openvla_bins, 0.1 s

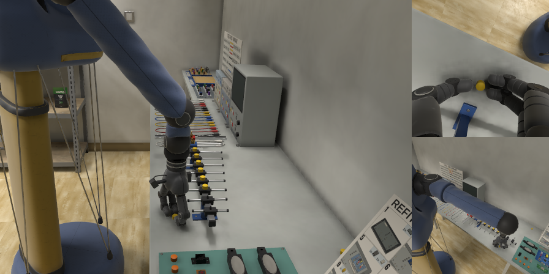R -99 257 1175, -6 93 36, -47 -35 81, 26, tips 0 -25 158, 15 23 160, -15 23 160. Base. Camera 676, 6 -93 -37

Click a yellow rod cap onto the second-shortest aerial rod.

128 128 128 128 128 128 33 128 129 127 128 128 128 128 127 128 128 128 128
